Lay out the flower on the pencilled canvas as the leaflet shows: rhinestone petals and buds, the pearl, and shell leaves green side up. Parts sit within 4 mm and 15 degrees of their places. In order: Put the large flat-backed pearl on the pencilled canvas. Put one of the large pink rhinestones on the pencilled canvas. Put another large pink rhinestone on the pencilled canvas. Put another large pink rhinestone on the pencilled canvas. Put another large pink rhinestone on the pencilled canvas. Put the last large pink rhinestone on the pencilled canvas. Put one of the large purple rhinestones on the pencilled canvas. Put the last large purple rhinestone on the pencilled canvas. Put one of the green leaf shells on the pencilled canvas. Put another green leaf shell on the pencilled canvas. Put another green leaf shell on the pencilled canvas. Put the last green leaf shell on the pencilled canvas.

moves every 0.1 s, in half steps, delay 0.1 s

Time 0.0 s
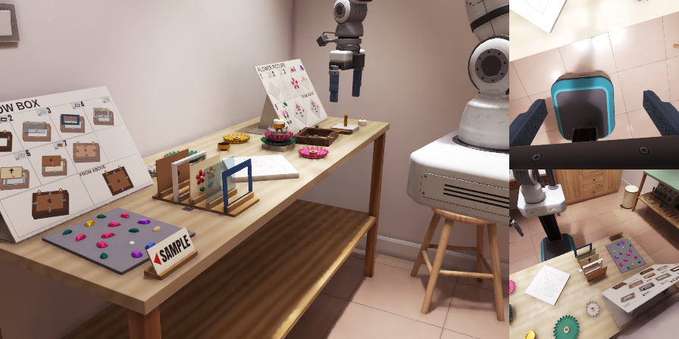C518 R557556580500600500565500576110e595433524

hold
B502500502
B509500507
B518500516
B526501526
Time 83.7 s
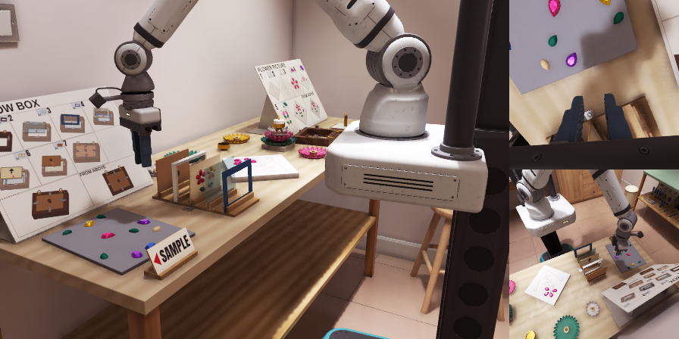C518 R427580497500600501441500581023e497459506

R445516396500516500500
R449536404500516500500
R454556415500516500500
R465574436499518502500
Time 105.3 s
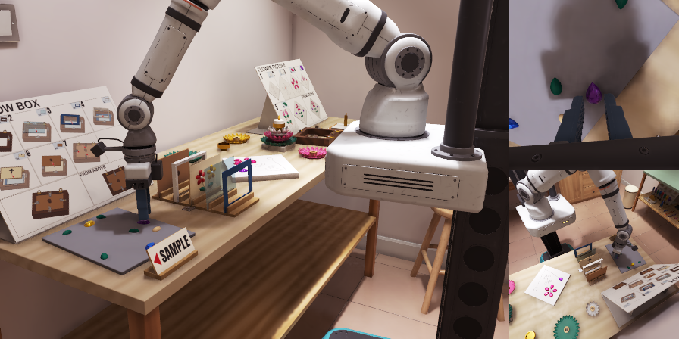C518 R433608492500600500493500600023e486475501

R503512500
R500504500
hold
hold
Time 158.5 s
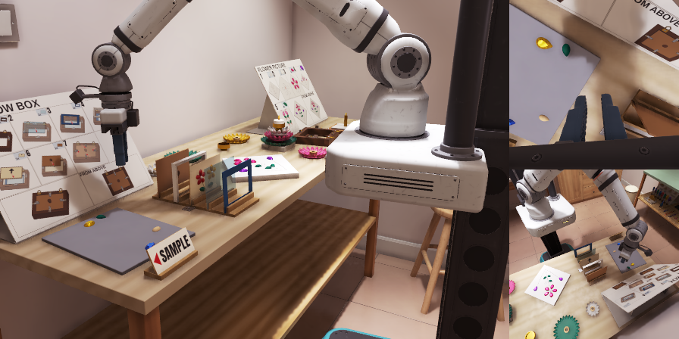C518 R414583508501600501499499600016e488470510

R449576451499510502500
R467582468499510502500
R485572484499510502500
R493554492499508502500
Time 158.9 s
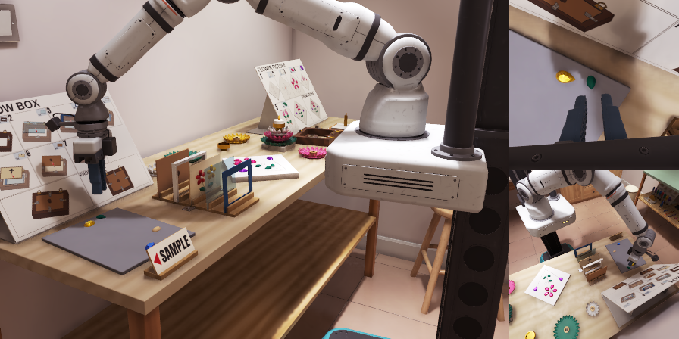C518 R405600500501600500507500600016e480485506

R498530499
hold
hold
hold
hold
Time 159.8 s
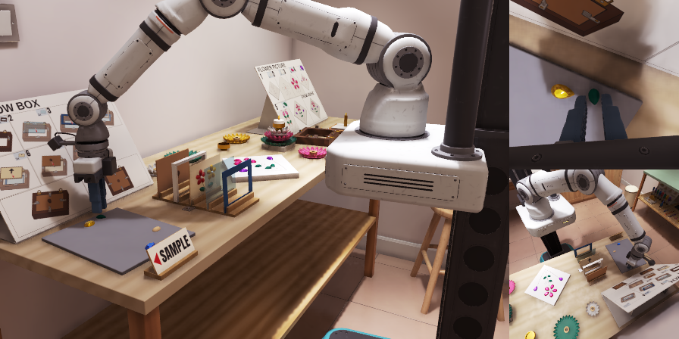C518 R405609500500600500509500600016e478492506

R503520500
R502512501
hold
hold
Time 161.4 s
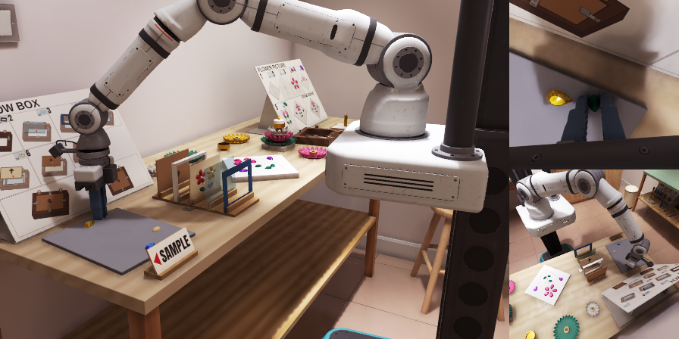C518 R405610500500600500509500600014e478493506

R500496500
R500494500
R500488500
R501488498500500500497
R501490498500500500509
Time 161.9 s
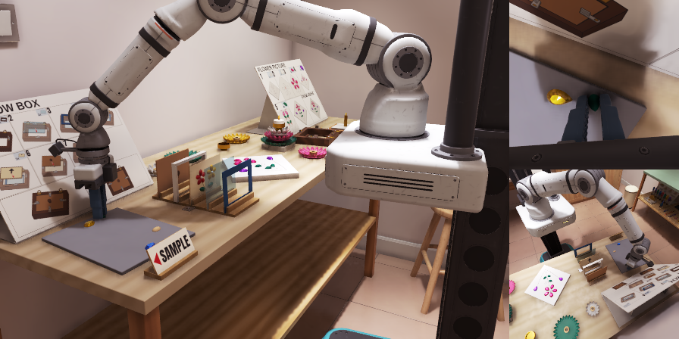C518 R405608500500600500509500600013e478492506

hold
R500500500500500500497
R500500500500500500497
hold
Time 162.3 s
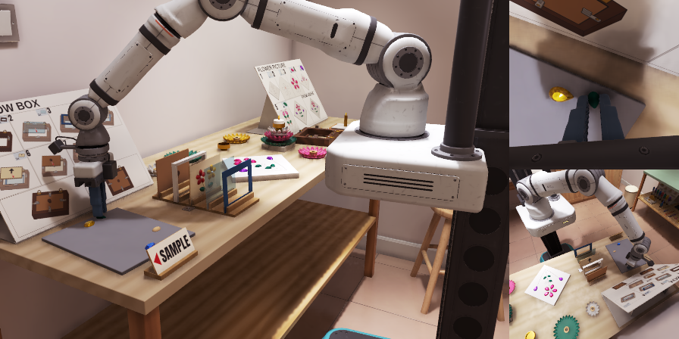C518 R405608500500600500509500600006e478491506

R500500500500500500497
R500500500500500500497
hold
hold
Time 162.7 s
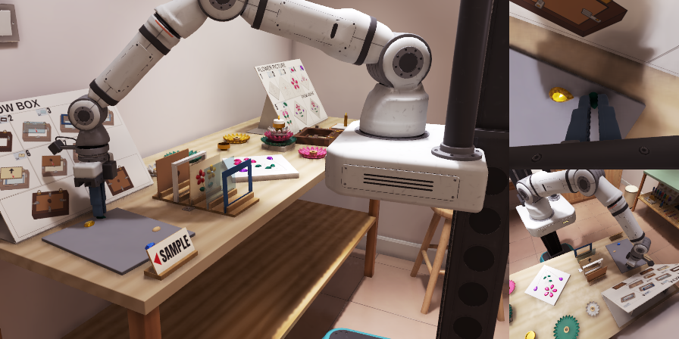C518 R405608500500600500509500600002e478492506

R500488500500500500515
R500476500
R500468500
R500470500
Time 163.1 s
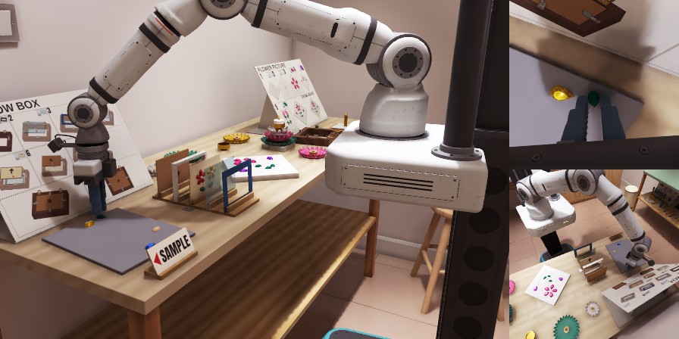C518 R405605500500600500509500600016e479489506

R500482500
hold
hold
hold
R501518498
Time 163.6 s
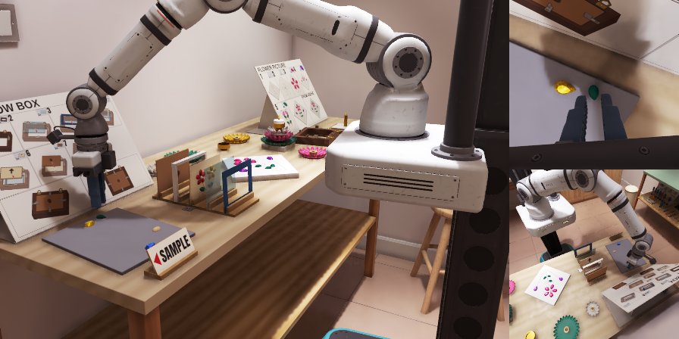C518 R405602500500600500509500600016e479488506

R501536498
R503544500
R500536500
R500522500
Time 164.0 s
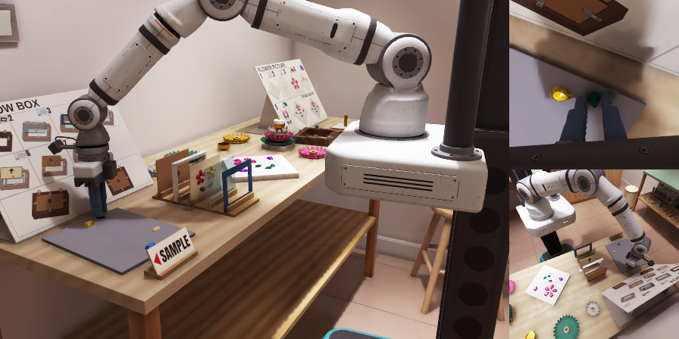C518 R406610500500600500509500600016e478492506

R500512500
R500506500
hold
R500506500500500500497
R500506500500500500496
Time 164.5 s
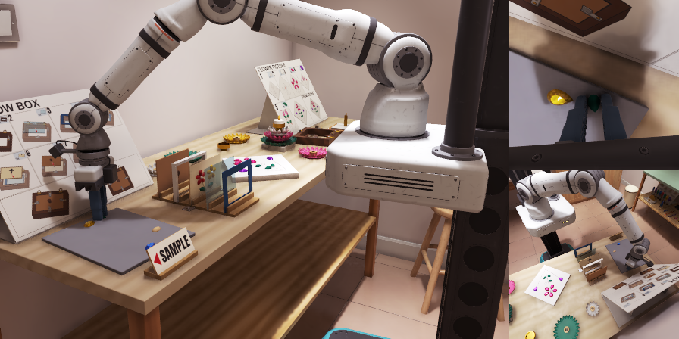C518 R406610500500600500509500600016e478493506

hold
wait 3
R500506500500500500496
R500504500500500500509
hold
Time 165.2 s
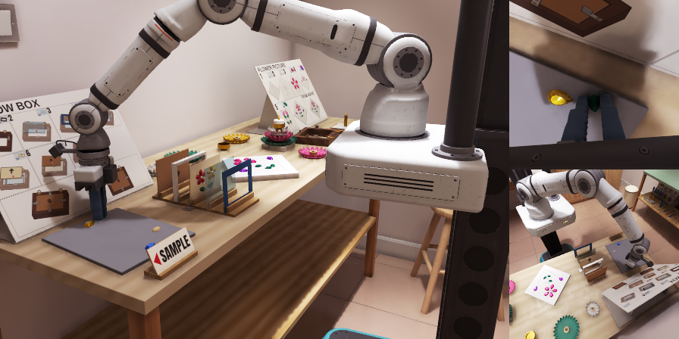C518 R405610500500600500509500600014e478493506

R500502500
hold
R502500501
R502496501
R502492501
R500490500
R500488500
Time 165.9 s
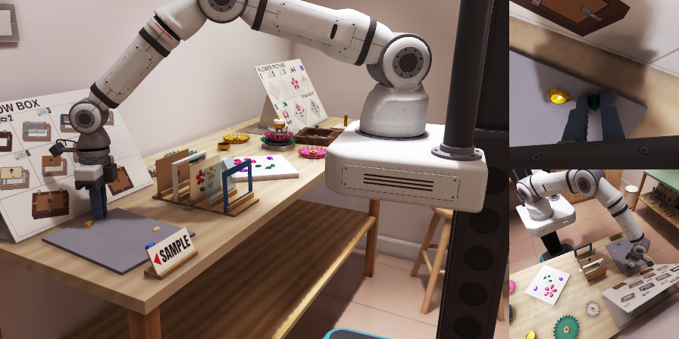C518 R406609500500600500509500600013e478492506

hold
hold
hold
R500506500
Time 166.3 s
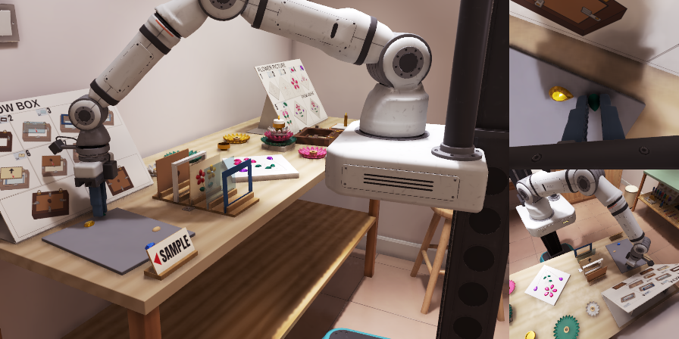C518 R406608500500600500509500600013e478491506

R501512498
R501516498
R500514500500500500503
hold
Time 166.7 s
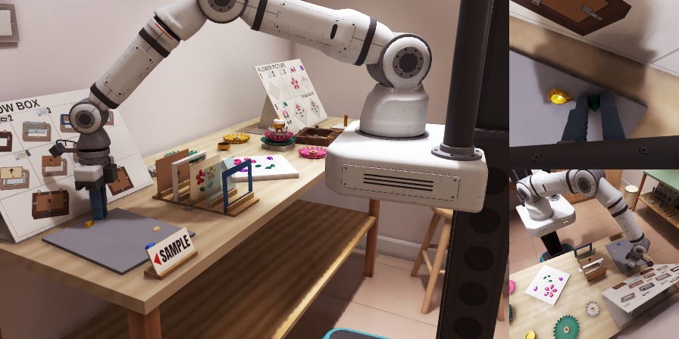C518 R406610499499600500509500600014e478493506

R500508500
hold
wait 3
R500506500500500500497
hold
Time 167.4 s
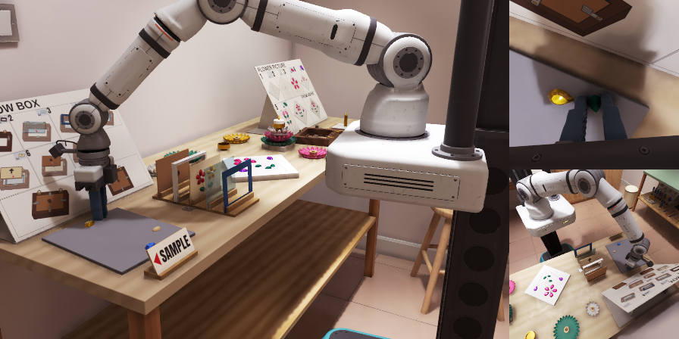C518 R406610499500600500509500600015e478493505

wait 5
R502504501
hold
R502502501
hold
R502500501
R502496501
R502494501
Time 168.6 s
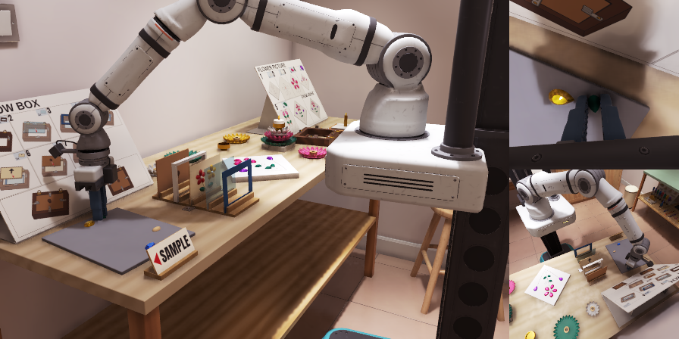C518 R406610500500600500509500600014e478493506

R500488500
R500488500
R500490500
R500496500
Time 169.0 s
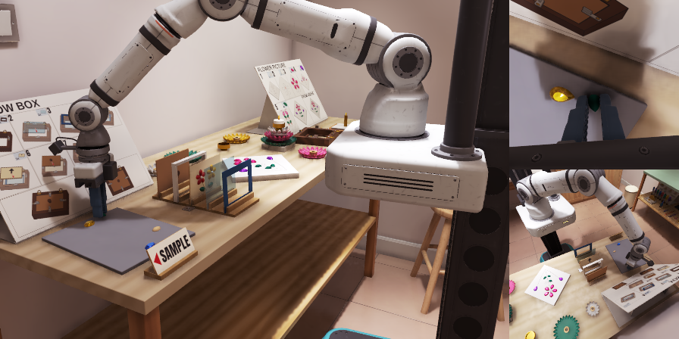C518 R406608500500600500509500600013e478491506

hold
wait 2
R500480500
R502458501500498500500
R505430504500492500500
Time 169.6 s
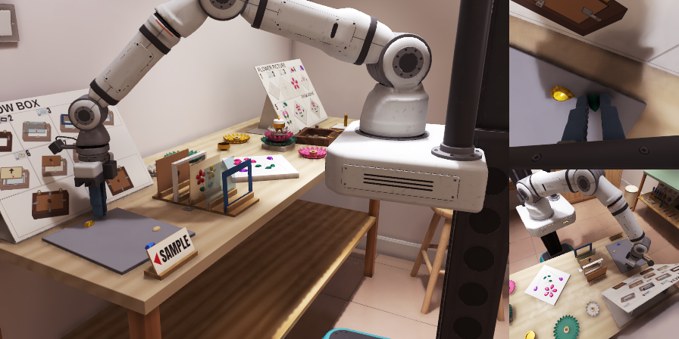C518 R406606500500600500509500600013e479489506

R512414511500484500500
R527404528500474500500
R544408545498468499500
R563428563498464499500
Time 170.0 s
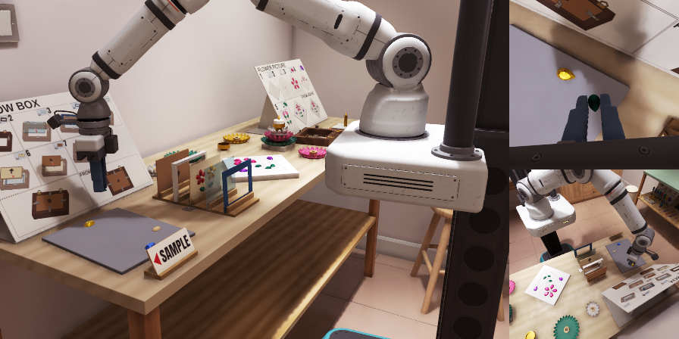C518 R409589503499600500496500600013e486474509

R575452577500464500500
R582476584501464498500
R585488587501464498500
R587498588501464498500
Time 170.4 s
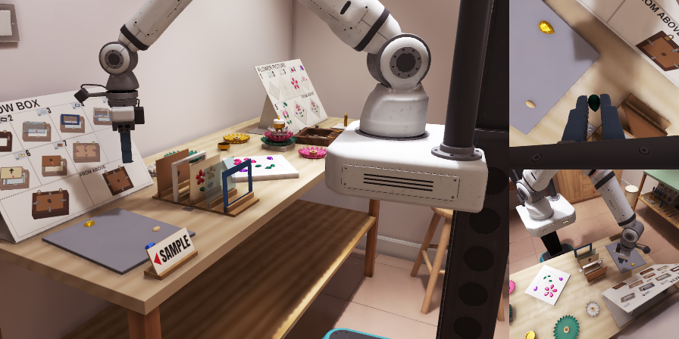C518 R426580520500600500468500595013e496460517

R587500588500466500500
R587500588500466500500
R585498587501464498500
R586498585501464498500
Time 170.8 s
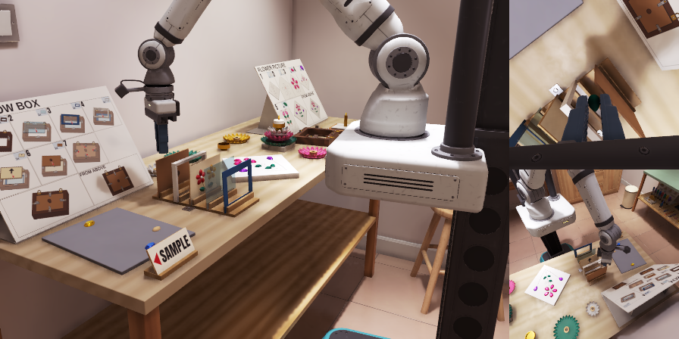C518 R444580538499600500446500584013e504452527

R586498585501464498500
R587500588500464500500
R585500589500464500500
R585500587500464500500
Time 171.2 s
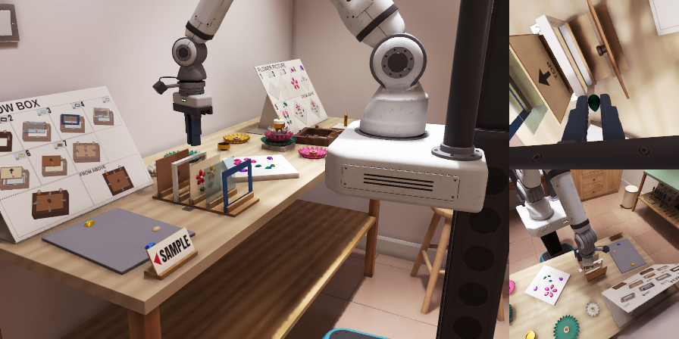C518 R461580555499600499427500568013e513447536

R585498587501464498500
R586500585501464498500
R585500587501464498500
R585504587502464501500
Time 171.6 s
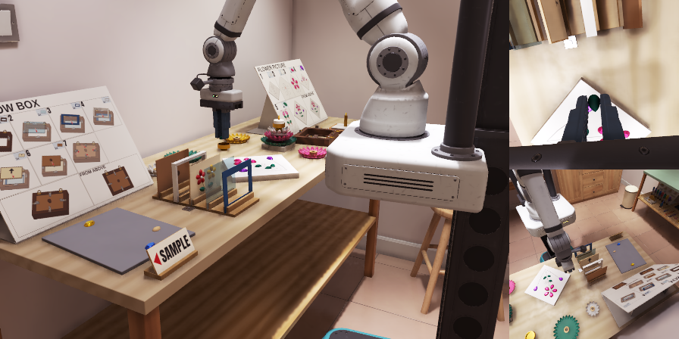C518 R476580570500600499414500551013e521444546

R585508587502464501500
R583526583501466498500
R574544578501466498500
R555566559501464498500
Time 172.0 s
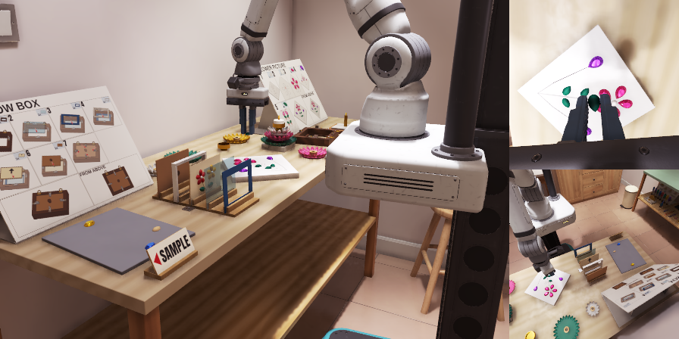C518 R495585588500600499403500526013e527445557

R539576542500464500500
R520572520501470498500
R510556510503476500500
R502532501502486501500
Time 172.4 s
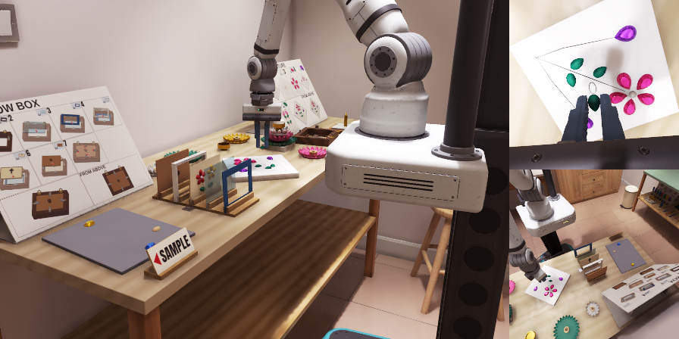C518 R500597594500600499400501506013e524454567

hold
R500500500500500500500
hold
hold
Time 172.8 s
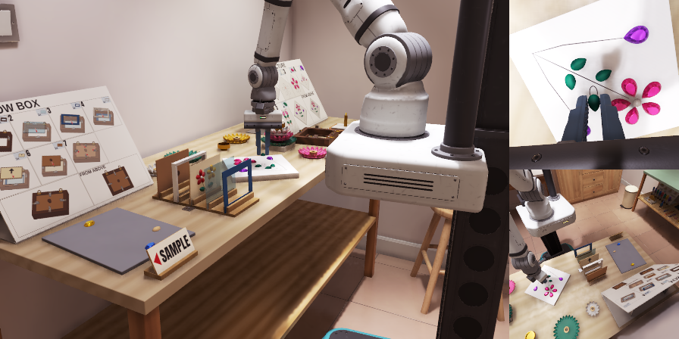C518 R500600594500600500400500502013e523455568

hold
R500518500
R501536498
R501542498
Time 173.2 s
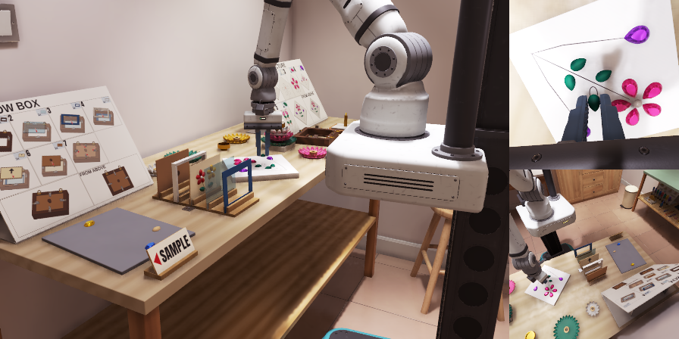C518 R500605594500600500400500502013e522458570

R500532500
R500518500
R500510500500500500503
R500506500
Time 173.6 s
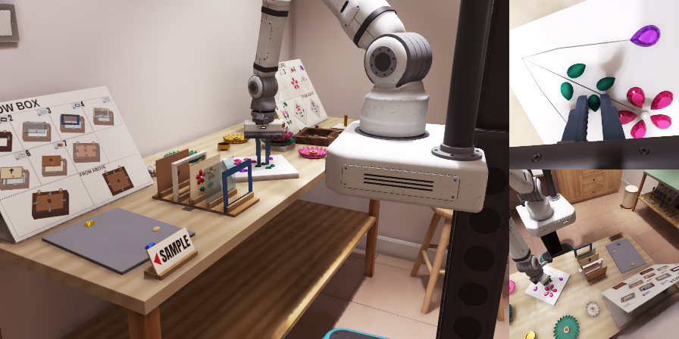C518 R500608594500600500400500502014e520461572

hold
hold
hold
hold
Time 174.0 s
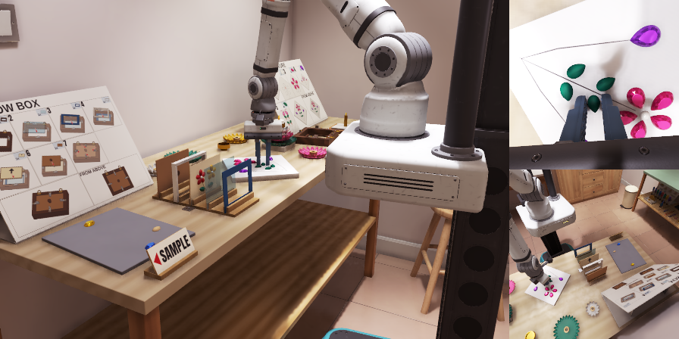C518 R500608594500600500400500502016e520461572

hold
R500482500
R500462500500500500540
R500434500502500501540
R502416501500500500540
R499398504500500500540
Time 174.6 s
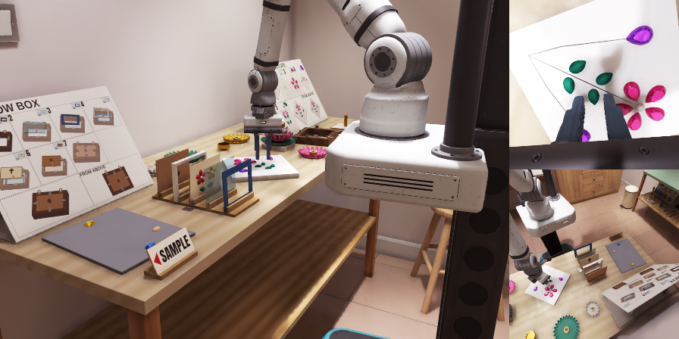C518 R500599594500600500400500502030e525453567

R498390506500500500540
R497386508500500500540
R496390515500500500540
R492408531498500499540
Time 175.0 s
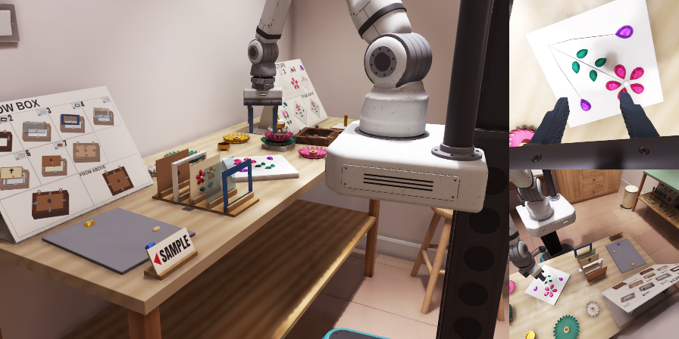C518 R500575596500600501400500502071e536440555

R488432546498500499539
R484464551
R486486545
R491500528
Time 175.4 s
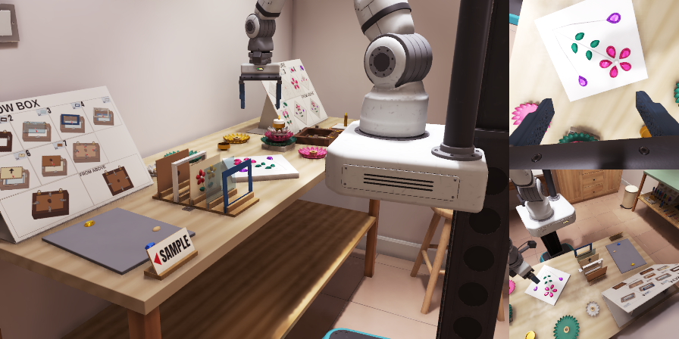C518 R498565604500600500400500502102e538439555

hold
hold
hold
hold
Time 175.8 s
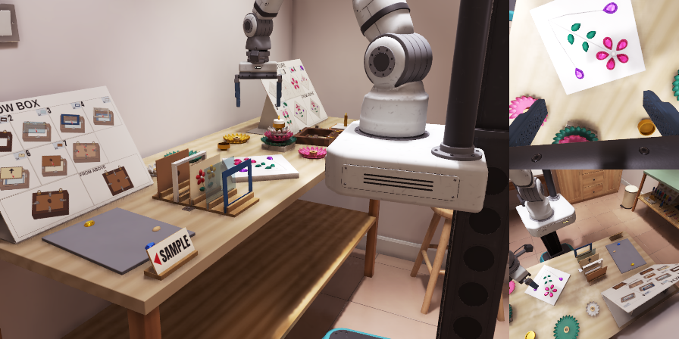C518 R497565606500600500400500502110e538440556

hold
hold
hold
hold
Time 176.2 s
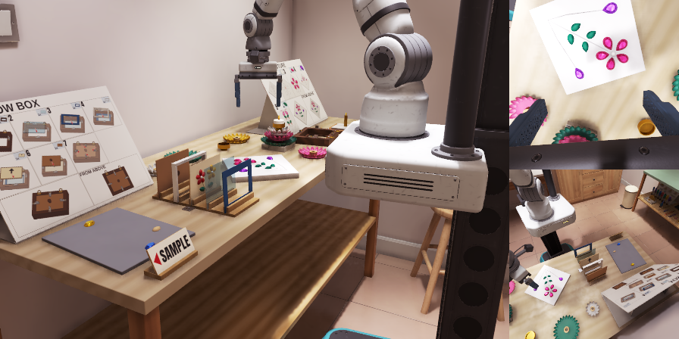C518 R497566606500600500400500502110e538440556

hold
hold
hold
hold
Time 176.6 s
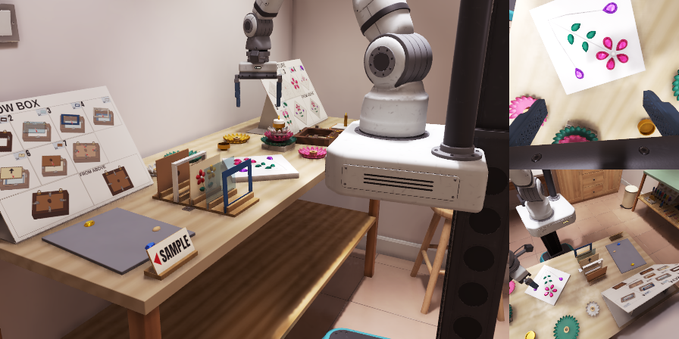C518 R497566606500600500400500502110e538440556

done
